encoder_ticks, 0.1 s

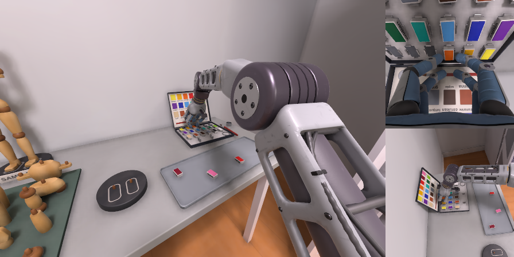R joints -31 42 54 7 60 -108, 950 435 38, 30 31 -90, -73 69 0, 24, tips 19 -20 146, 18 19 147, -18 15 145, -18 -15 145. Torso joints 26. Base. Head 18 24. Camera 300 219 303, 87 29 -40, 31 -95 0
1695,2528,2660,2133,2726,819,24,19,-20,146,18,19,147,-18,15,145,-18,-15,145,26,0,0,2048,2255,2317

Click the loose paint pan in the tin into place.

1713,2539,2622,2162,2760,808,27,19,-21,147,18,22,147,-18,19,146,-18,-19,146,26,0,0,2048,2255,2317
